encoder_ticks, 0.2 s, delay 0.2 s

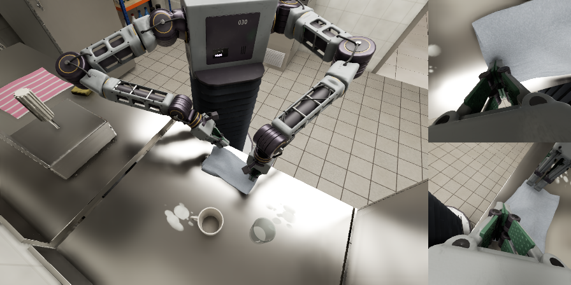R joints 43 76 -67 139 65 -38 0, 423 -112 48, 34 62 -70, 88 -47 1, 0. L joints 93 16 -106 83 94 -75 18, 576 -22 21, 0 0 -100, -75 -66 0, 0. Torso joints 333. Camera 847 -264 705, -55 15 -82, 24 97 2
2540,2909,1288,3626,2785,1614,2052,0,3102,2229,842,2996,3119,1198,2254,0,333

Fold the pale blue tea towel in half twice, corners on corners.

2522,2969,1283,3645,2814,1657,2012,0,3100,2229,841,2996,3117,1201,2254,0,333
